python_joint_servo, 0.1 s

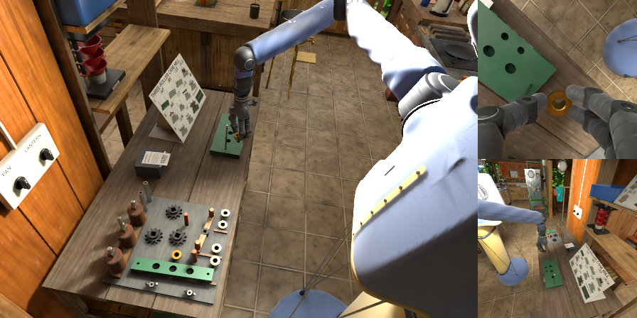R joints 104 62 -125 110 -66 1 -2, 655 -451 184, -2 5 -100, -73 68 5, 24, tips 0 -24 176, 15 20 177, -15 25 178. Torso joints 908. Base. Camera 396 560 1116, 16 -67 -73, -95 -31 7
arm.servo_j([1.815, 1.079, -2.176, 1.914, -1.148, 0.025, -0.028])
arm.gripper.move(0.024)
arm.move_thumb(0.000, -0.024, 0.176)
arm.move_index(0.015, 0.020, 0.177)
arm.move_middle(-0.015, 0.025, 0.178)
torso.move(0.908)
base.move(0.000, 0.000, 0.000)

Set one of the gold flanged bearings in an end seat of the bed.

arm.servo_j([1.802, 1.075, -2.195, 1.798, -1.124, 0.052, -0.167])
arm.gripper.move(0.010)
arm.move_thumb(0.000, -0.005, 0.168)
arm.move_index(0.015, 0.006, 0.172)
arm.move_middle(-0.015, 0.008, 0.172)
